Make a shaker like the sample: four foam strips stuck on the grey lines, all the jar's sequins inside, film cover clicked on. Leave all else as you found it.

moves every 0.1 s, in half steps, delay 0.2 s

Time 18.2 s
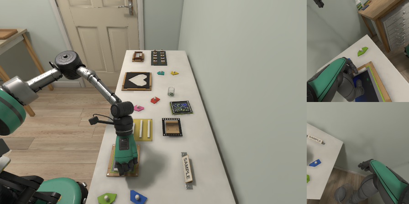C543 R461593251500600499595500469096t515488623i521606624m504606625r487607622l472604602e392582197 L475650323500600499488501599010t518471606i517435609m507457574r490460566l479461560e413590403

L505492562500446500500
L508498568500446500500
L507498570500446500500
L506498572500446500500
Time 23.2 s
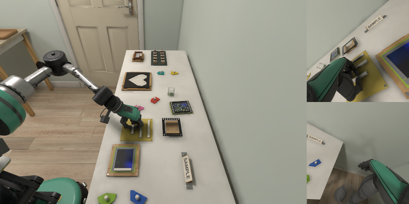C543 R461593251500600499595500470096t515488623i521606624m504606625r487607622l472604602e392582197 L479653368500600501400500495000t517464606i519445607m507457568r490460561l479460555e389598421

L494480469500548500500t501497498
L493486459500554500500e504500500
L491492454500556500500e514494496
L490498451499554502500e518490492
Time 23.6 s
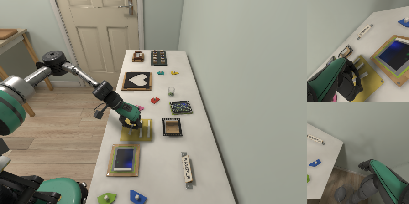C543 R461593251500600499595500470096t515488623i521606624m504606625r487607622l472604602e392582197 L478648364500600501402500520000t517464606i519445608m507456566r490459559l478460554e388599421

L492498448497554501500
L490500449497554501500
L490500451500556500500
L493502459500556500500
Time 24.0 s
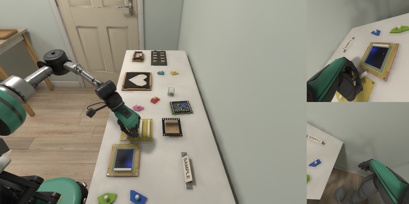C543 R461593251500600499595500469096t515488623i521606624m504606625r487607622l472604602e392583197 L476647353499600501418499557000t518464606i519445608m507456566r490458559l478460554e391596419

L495506468500556500500
L495508479500554500500
L497508485498554499500
L497508489499552502500
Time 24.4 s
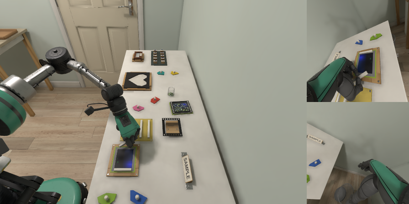C543 R461593251500600499595500469096t515488623i521606624m504606625r487607622l472604602e392583197 L475648345500600501447499585000t518464606i519445608m507456566r490458559l478460554e398592415

L497508489499550502500
L498506492500538500500
L498504495500524500500
L498500499500512500500
